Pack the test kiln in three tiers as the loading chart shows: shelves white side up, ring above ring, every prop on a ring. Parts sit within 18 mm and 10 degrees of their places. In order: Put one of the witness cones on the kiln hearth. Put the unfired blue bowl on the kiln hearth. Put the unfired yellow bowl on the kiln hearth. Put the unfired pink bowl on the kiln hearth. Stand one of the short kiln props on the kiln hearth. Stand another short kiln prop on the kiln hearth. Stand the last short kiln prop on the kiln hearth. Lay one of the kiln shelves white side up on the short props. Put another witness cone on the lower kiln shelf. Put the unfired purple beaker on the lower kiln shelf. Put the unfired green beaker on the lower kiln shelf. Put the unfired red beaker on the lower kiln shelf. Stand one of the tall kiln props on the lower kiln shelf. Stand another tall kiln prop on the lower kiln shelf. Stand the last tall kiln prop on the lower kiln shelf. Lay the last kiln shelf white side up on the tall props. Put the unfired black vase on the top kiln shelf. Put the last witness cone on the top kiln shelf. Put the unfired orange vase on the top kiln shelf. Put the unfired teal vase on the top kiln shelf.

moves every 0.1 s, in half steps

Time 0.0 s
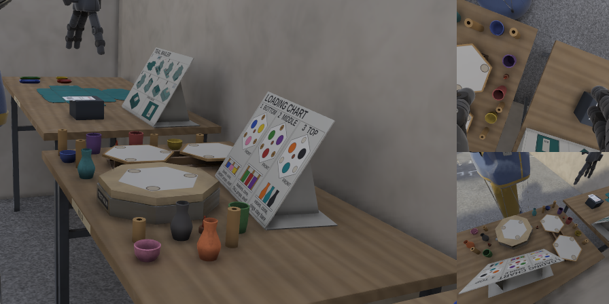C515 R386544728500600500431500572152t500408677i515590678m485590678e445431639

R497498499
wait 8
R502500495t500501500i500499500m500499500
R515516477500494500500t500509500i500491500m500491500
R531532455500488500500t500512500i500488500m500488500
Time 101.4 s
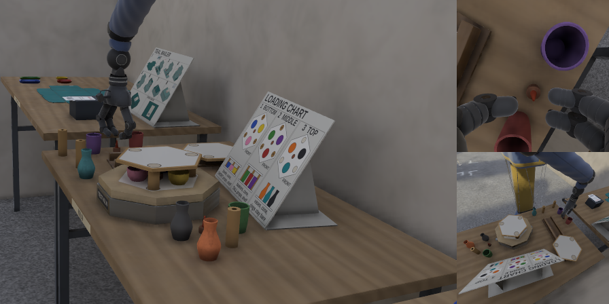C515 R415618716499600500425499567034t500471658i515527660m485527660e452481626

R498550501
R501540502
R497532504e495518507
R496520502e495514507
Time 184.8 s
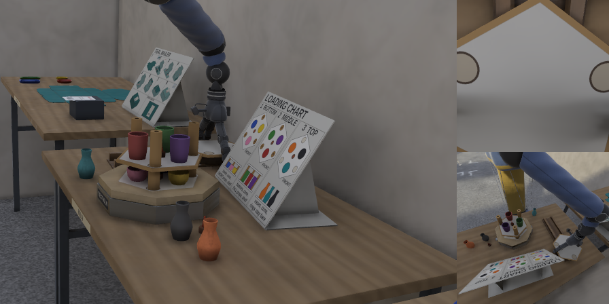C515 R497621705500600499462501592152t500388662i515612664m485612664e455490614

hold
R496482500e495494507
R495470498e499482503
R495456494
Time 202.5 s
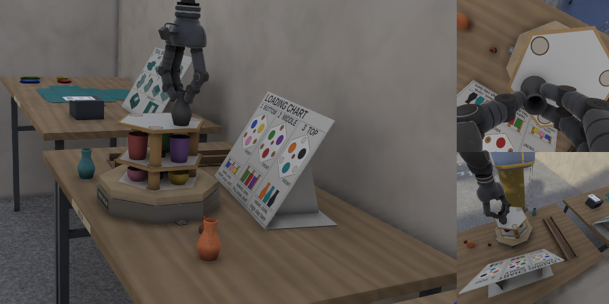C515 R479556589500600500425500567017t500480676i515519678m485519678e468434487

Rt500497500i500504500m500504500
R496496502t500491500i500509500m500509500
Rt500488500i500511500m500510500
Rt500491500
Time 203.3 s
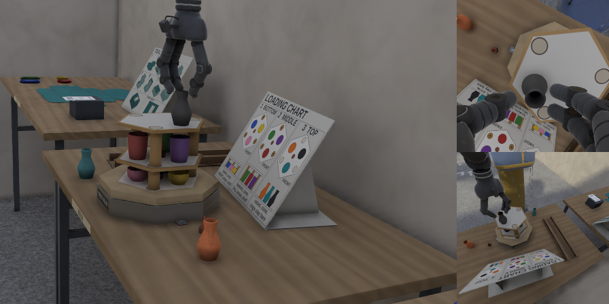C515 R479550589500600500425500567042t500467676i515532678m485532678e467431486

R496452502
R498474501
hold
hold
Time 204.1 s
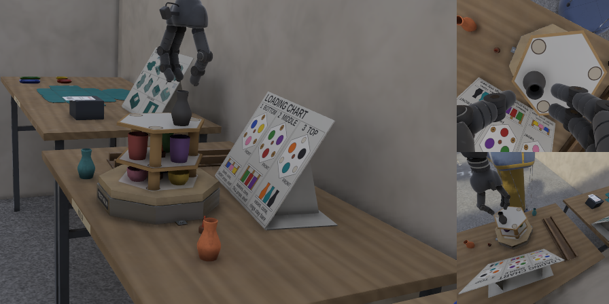C515 R479544589500600500426500567052t500462678i515537680m485536680e466429486

Rt500451500i500548500m500548500
Rt500461496i500543496m500543496
Ri500527495
Rt500489497i500511497
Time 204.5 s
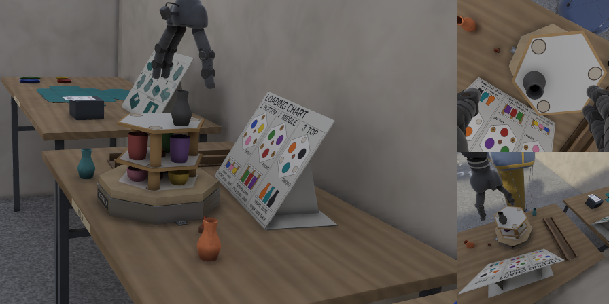C515 R479544589500600500426500567151t500413678i515587679m485587679e466429486

Rt500494498
Rt500496499
Rt500499500
R497486499500498500500t500509500i500491500m500492500e496494491
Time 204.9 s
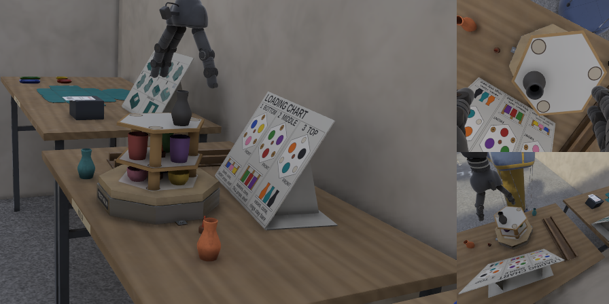C515 R479544589500600500425500567152t500407676i515590678m485590678e466429486

R499468494500496500500t500513500i500488500m500488500e489484488
R504460482500494500500i500489500m500489500e482476473
R510466466500490500500t500509499i500490499m500490499e474468466
R517482449500486500500t500507500i500489500m500489500e472476458
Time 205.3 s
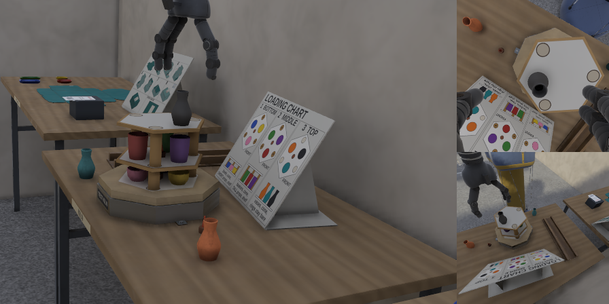C515 R480538585500600500422500563132t500421677i515576678m485576678e463423481

R524502436500482500500t500507500i500489500m500489500e476500447
R528524432500478500500t500506500i500488500m500488500
R528540435499476498500t500507500i500488500m500489500
R527552442499472498500t500507500i500489500m500489500
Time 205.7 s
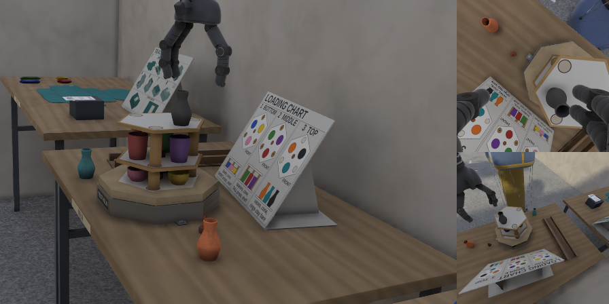C515 R485541573499600501415499552112t500429677i515563678m485563678e458426470

R523558448499472498500t500508500i500488500m500488500e497554459
R520562454499470498500t500509500i500488500m500488500e499550467
R518564460499470498500t500509500i500488495m500488495e500540478
R515566468499470498500t500509500i500488489m500488489
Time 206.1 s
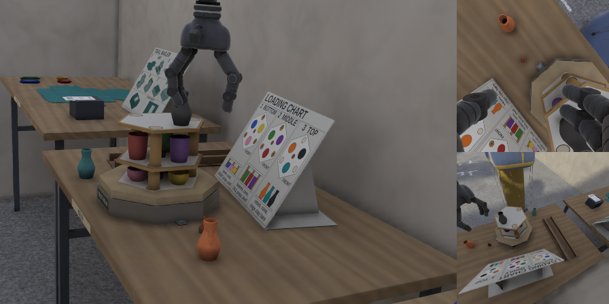C515 R491554562500600500406499533088t500439677i515549678m485549678e458435464

R512570471499472498500t500509500i500487483m500487483
R512572476500472500500t500509499i500489487m500489487
R510574479502470499500t500511493i500490493m500490493e506558486
R509576482501470497500t500512488i500497498m500497498e506574481
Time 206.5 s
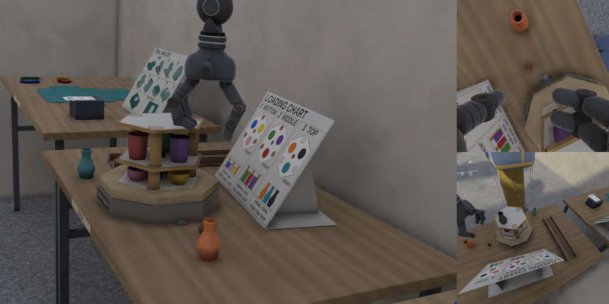C515 R495572556499600500400499509057t500452675i515532661m485532661e459444462

R505580484501470497500t500513483i500496499m500496499
R504580487500472500500t500512488e509558500
R503580492499472498500t500509494e508564498
R502582495501474497500t500500503e506572499
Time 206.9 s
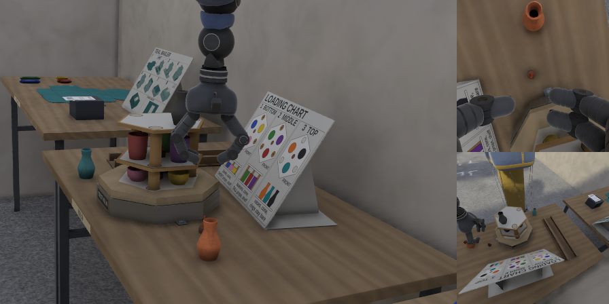C515 R497589553499600500401499488038t500468659i515528660m485528660e462457462

R500582496502476499500t500497504i500497499m500497499e504572494
R500580496502478499500t500499499i500499500m500499500
R498572496501482497500t500502497
R498562501501488497500i500501501
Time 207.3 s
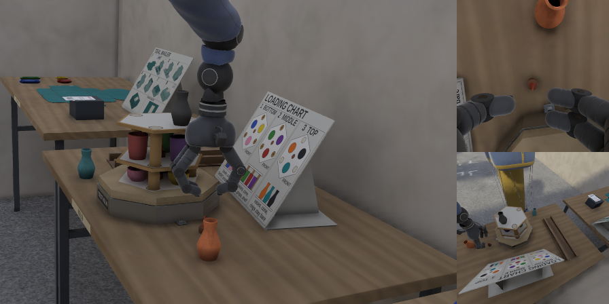C515 R497605552499600500404499473037t500467660i515527660m485527660e463469463

R498552501501494497500t500503499
R496536500500496500500i500501500
R496516500500498500500t500503500
hold
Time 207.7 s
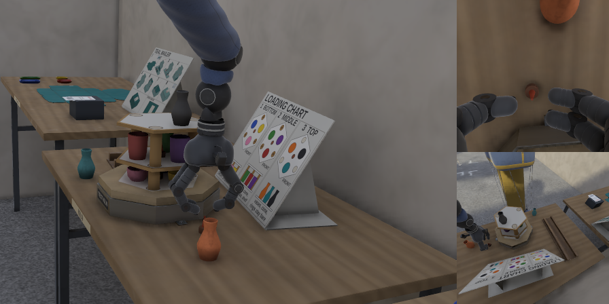C515 R497616552499600500405499468035t500470659i515528660m485527660e464473465

Rt500501500
hold
hold
R498516501
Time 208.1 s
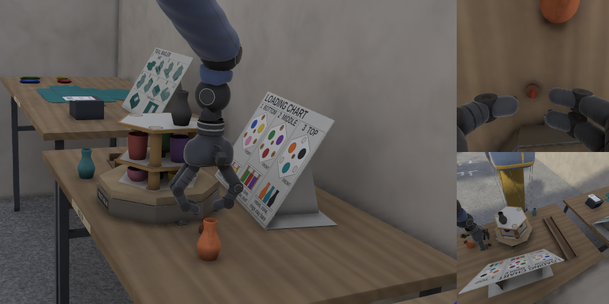C515 R497615552500600500405500468034t500471659i515528660m485527660e464473465

R499536503499500503500
R499546503e512524523
R499540503e511516521
R498528501e506512513
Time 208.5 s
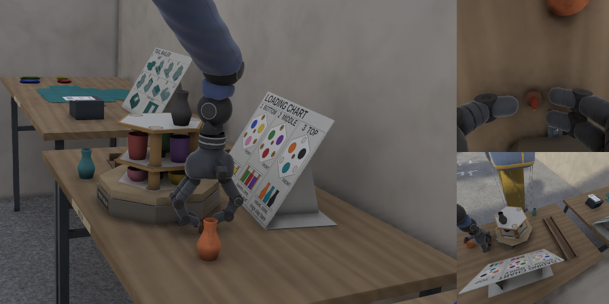C515 R497623552498600500405498468034t500471659i515528660m485527660e466476469

R496518500e503514505
Re499512503
R497500499
hold
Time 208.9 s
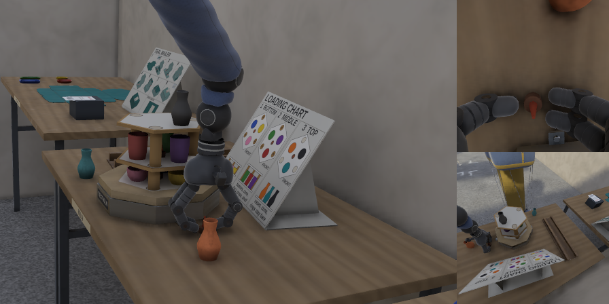C515 R497627552498600500405498469034t500471659i515528660m485527660e466477469

hold
hold
R497500504
R497504504
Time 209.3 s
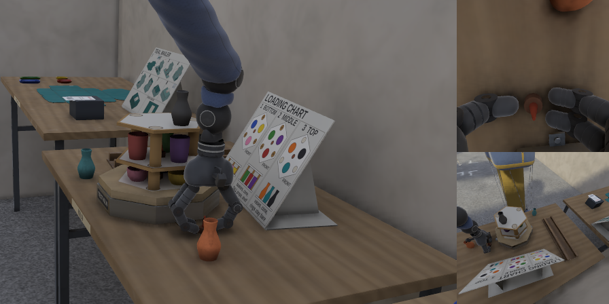C515 R497627552498600500405498469034t500471659i515528660m485527660e466478470

R496506502498500501500
R496506502
R496508502
R497496499
